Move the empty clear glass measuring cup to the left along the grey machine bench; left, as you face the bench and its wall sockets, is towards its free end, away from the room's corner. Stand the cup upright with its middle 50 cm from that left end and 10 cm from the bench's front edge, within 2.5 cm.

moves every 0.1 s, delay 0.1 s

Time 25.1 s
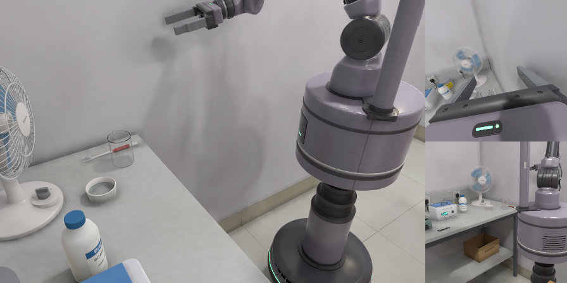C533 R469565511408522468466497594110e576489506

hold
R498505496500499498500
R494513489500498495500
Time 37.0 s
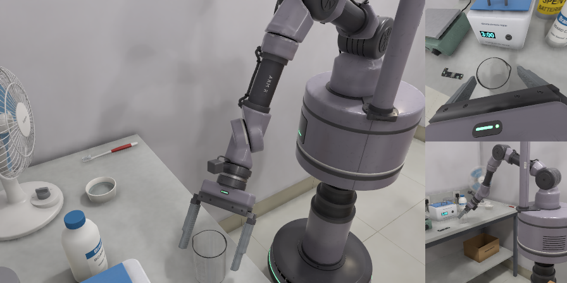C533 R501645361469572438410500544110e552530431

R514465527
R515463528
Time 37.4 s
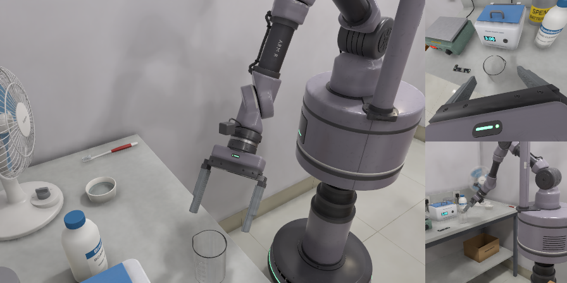C533 R508627374469572438411500545110e559510443

R509474518
R506483511
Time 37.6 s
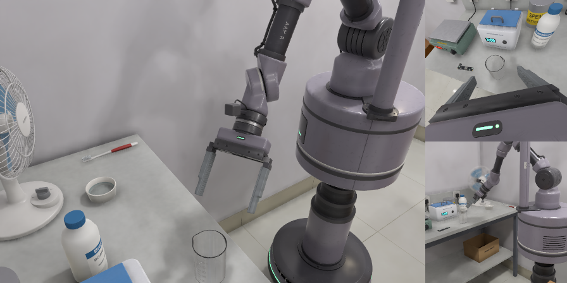C533 R510621378469572438410500545110e563504447

hold
hold
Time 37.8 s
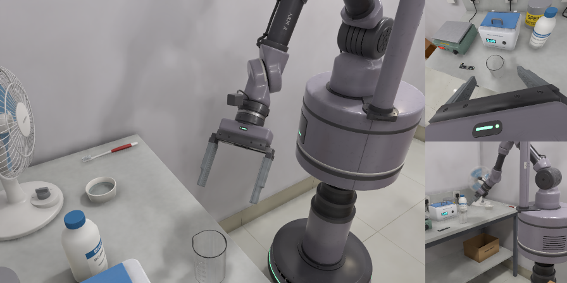C533 R510620380469572438410500544110e564502448

hold
R500500500
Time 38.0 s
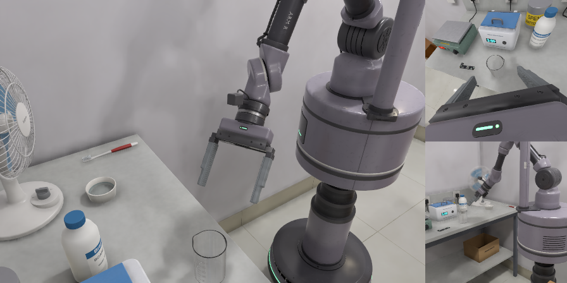C533 R510620379469572438410500544110e564503448

hold
hold
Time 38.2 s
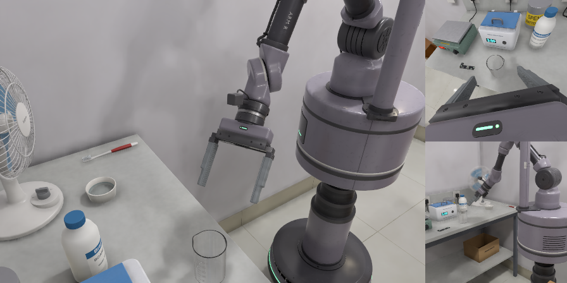C533 R510620380469572438410500544110e564503448

hold
hold
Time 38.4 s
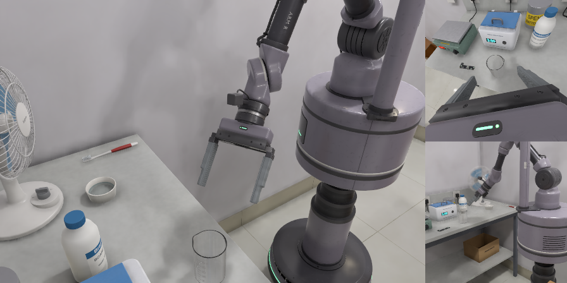C533 R510620380469572438410500544110e564503448

hold
hold
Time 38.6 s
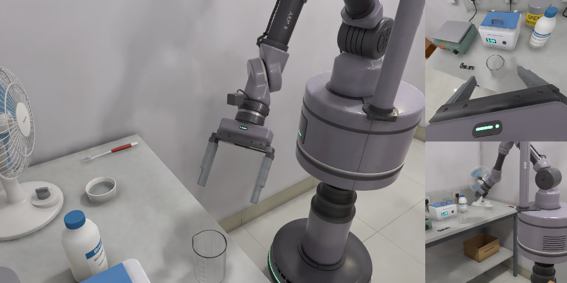C533 R510620380469572438410500544110e564503448

hold
hold
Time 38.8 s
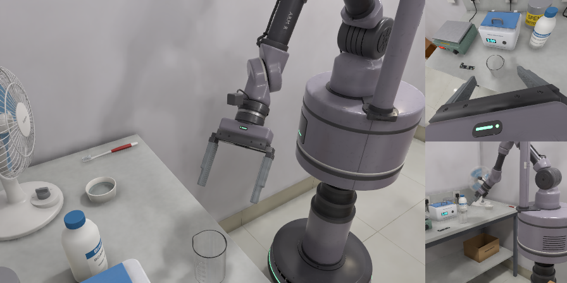C533 R510620380469572438410500544110e564503448

done
